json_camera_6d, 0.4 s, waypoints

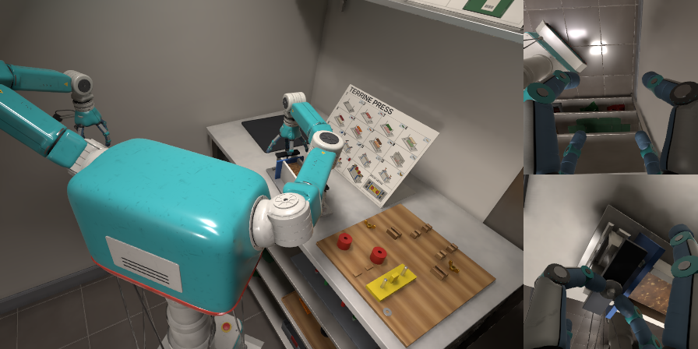R 106 -96 1272, -6 78 62, 12 63 -77, 17, tips 0 -16 111, 79 0 120, 0 15 111, -79 0 120. L -599 -123 1129, -7 78 62, -95 -24 19, 89, tips 0 51 123, 51 0 123, 0 -51 123, -51 0 123. Base. Camera 831, 6 -78 -62
{"right": {"position": [0.106, -0.096, 1.272], "rotation": [0.992, -0.029, 0.125, 0.115, 0.627, -0.771], "gripper": 0.017, "thumb": [0.000, -0.016, 0.111], "index": [0.079, 0.000, 0.120], "middle": [0.000, 0.015, 0.111], "ring": [-0.079, 0.000, 0.120]}, "left": {"position": [-0.599, -0.123, 1.129], "rotation": [-0.298, 0.578, -0.760, -0.952, -0.235, 0.194], "gripper": 0.089, "thumb": [0.000, 0.051, 0.123], "index": [0.051, 0.000, 0.123], "middle": [0.000, -0.051, 0.123], "ring": [-0.051, 0.000, 0.123]}, "base": [0.000, 0.000, 0.000]}

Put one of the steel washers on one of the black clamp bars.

{"right": {"position": [0.106, -0.087, 1.278], "rotation": [0.991, -0.025, 0.128, 0.116, 0.621, -0.776], "gripper": 0.002, "thumb": [0.000, -0.013, 0.110], "index": [0.079, 0.000, 0.120], "middle": [0.000, 0.011, 0.109], "ring": [-0.079, 0.000, 0.120]}, "left": {"position": [-0.599, -0.123, 1.128], "rotation": [-0.297, 0.577, -0.761, -0.952, -0.235, 0.194], "gripper": 0.090, "thumb": [0.000, 0.052, 0.123], "index": [0.052, 0.000, 0.123], "middle": [0.000, -0.052, 0.123], "ring": [-0.052, 0.000, 0.123]}, "base": [0.000, 0.000, 0.000]}
